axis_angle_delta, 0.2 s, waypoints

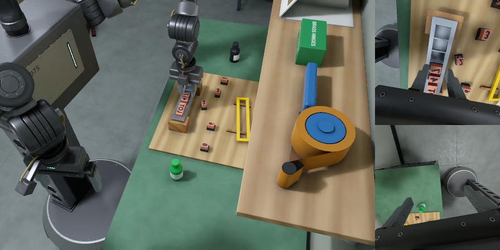R 429 -292 377, 1 0 -100, -94 -34 -1, 110. L 414 298 98, 0 0 -100, 99 15 0, 37. Camera 846 -512 1070, -29 54 -79, 90 45 -3

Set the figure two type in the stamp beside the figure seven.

right position: 0.0 0.0 0.0
left position: 3.2 1.3 1.2; rotation: 0.00 0.00 -1.00 26.6
